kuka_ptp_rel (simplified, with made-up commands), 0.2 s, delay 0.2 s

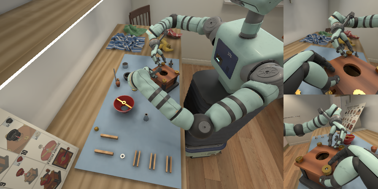R joints 60 70 -45 116 140 -56 30, 416 -88 113, -56 57 -61, 71 70 0, 19, tips 12 17 104, 13 61 105, 5 37 62. L joints 72 36 -37 81 146 -98 28, 475 12 111, -68 -27 -68, -34 94 -3, 3, tips 15 -30 103, 15 -55 105, 5 -37 59. Torso joints 181. Camera 598 555 594, -6 -65 -76, -100 9 0

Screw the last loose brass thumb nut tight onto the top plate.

R: PTP_REL {A1 2.56, A2 -3.65, A3 -1.19, A4 -5.10, A5 5.66, A6 -8.85, A7 -2.48}
R: GRIP(18.6)
L: PTP_REL {A1 0.00, A2 0.01, A3 0.00, A4 0.06, A5 -0.02, A6 0.03, A7 0.03}
L: GRIP(0.0)
